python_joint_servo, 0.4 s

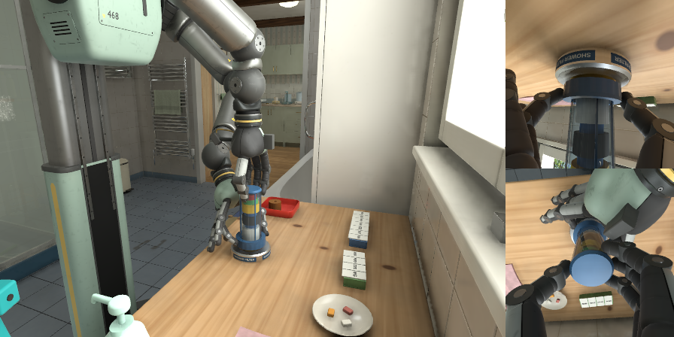R joints 88 17 -121 88 -58 -1 71, 517 -91 158, 1 1 -100, 0 100 1, 44, tips 0 -29 143, 23 22 145, 0 33 146, -23 23 145. L joints 45 17 -105 81 6 -39 -18, 510 -88 44, 58 -42 -70, 60 80 1, 65, tips 0 45 145, 23 -90 139, 0 -37 146, -23 -87 141. Torso joints 901. Base. Camera 773 -702 385, -36 90 -25, 93 38 0
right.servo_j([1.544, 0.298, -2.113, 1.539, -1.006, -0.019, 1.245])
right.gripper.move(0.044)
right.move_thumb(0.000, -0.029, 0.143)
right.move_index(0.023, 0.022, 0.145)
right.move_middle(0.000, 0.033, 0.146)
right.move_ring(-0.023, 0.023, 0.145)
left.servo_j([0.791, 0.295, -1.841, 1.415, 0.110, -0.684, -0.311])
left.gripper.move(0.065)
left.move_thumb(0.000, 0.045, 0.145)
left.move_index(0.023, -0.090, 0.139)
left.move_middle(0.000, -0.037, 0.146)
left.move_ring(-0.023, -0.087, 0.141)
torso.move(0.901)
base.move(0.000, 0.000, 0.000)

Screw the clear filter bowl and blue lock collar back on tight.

right.servo_j([1.528, 0.286, -2.122, 1.520, -1.001, -0.017, 1.240])
right.gripper.move(0.030)
right.move_thumb(0.000, 0.007, 0.127)
right.move_index(0.023, 0.008, 0.141)
right.move_middle(0.000, 0.007, 0.139)
right.move_ring(-0.023, 0.007, 0.140)
left.servo_j([1.033, 0.266, -1.994, 1.143, -0.188, 0.171, -0.582])
left.gripper.move(0.050)
left.move_thumb(0.000, 0.026, 0.142)
left.move_index(0.023, -0.084, 0.143)
left.move_middle(0.000, -0.012, 0.141)
left.move_ring(-0.023, -0.081, 0.144)
